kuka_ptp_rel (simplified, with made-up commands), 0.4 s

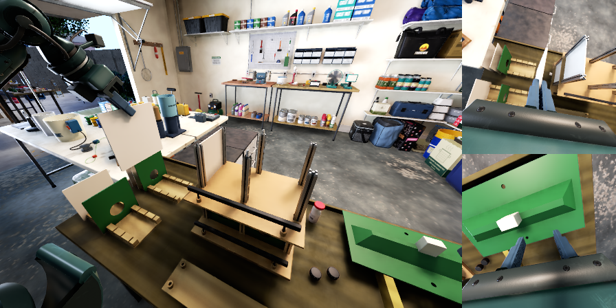R joints 97 63 -108 68 -83 81 16, 503 -497 155, 0 0 -100, -20 -98 0, 57. L joints 129 83 -86 104 -85 97 16, 422 436 458, 57 -6 -82, -10 -100 0, 3. Torso joints 490. Base. Head 19 31. Camera 114 30 571, 81 28 -51, 33 -94 0

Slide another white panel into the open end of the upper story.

R: PTP_REL {A1 0.15, A2 0.02, A3 0.04, A4 0.03, A5 -0.01, A6 0.18, A7 0.01}
L: PTP_REL {A1 6.59, A2 -13.59, A3 -3.83, A4 -1.54, A5 3.26, A6 0.68, A7 12.38}
L: GRIP(0.0)
SET_torso({t1 -1.3})
